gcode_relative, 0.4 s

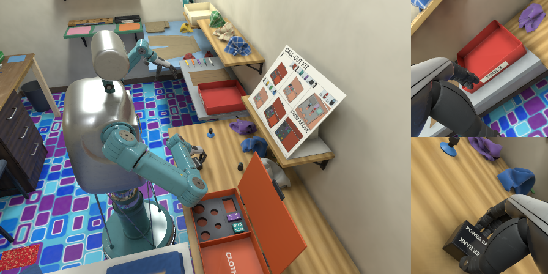R 388 -76 31, 0 0 -100, 98 18 0, 41, tips 15 17 124, 21 73 125, 4 74 125. L 372 429 256, 0 0 -100, -100 0 0, 96, tips 15 12 123, 21 -106 124, 4 -106 125. Base. Camera 129 -948 1012, 25 70 -66, 94 -34 0

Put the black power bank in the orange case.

T1 G91 G1 X0.0 Y-0.1 Z2.7 A0.0 B0.0 C0.0 S26.5
